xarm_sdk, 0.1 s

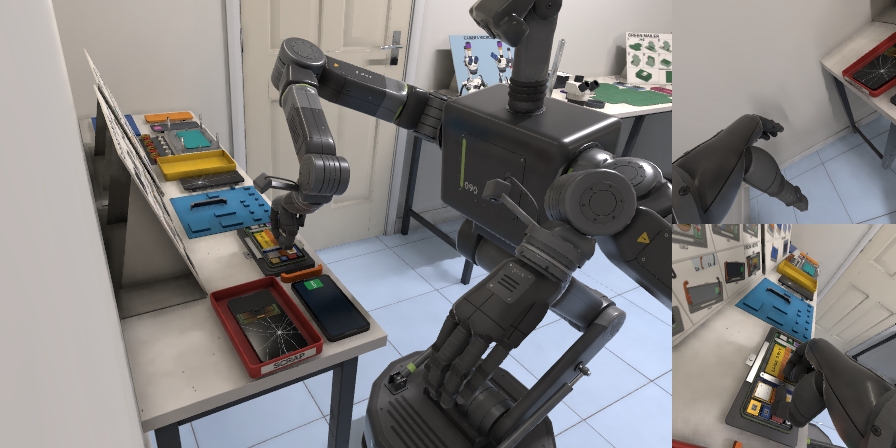R 466 -193 830, 16 -2 -99, -12 -99 0, 9, tips 18 28 107, 18 60 108, 6 43 70, -10 40 63, -21 40 57. L 453 302 939, 0 0 -100, -100 0 0, 96, tips 15 12 123, 21 -106 124, 4 -106 125, -13 -107 122, -28 -104 102. Base. Camera 815 553 1341, -47 -73 -49, -85 52 6
right.set_servo_cartesian([465.5, -193.2, 830.2, 179.8, -9.1, -7.0])
right.set_gripper_position(80)
right.move_thumb(17.5, 27.8, 107.1)
right.move_index(18.3, 60.1, 107.5)
right.move_middle(6.2, 43.5, 70.3)
right.move_ring(-10.3, 40.2, 62.8)
right.move_little(-21.2, 39.6, 56.7)
left.set_servo_cartesian([453.4, 302.1, 938.5, 179.9, -0.1, -90.0])
left.set_gripper_position(850)
left.move_thumb(15.0, 12.0, 123.1)
left.move_index(21.1, -105.7, 124.2)
left.move_middle(4.0, -106.2, 125.3)
left.move_ring(-12.6, -106.9, 121.5)
left.move_little(-28.2, -104.4, 102.2)
base.move(0.0, 0.0, 0.0)

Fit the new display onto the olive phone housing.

right.set_servo_cartesian([464.7, -182.5, 844.5, 179.8, -9.1, -3.9])
right.set_gripper_position(47)
right.move_thumb(17.5, 31.7, 105.8)
right.move_index(18.3, 61.1, 107.5)
right.move_middle(6.2, 43.5, 72.2)
right.move_ring(-10.3, 40.2, 64.8)
right.move_little(-21.2, 39.6, 58.6)
left.set_servo_cartesian([453.2, 302.0, 938.7, 179.9, 0.0, -90.0])
base.move(0.0, -0.1, 0.0)
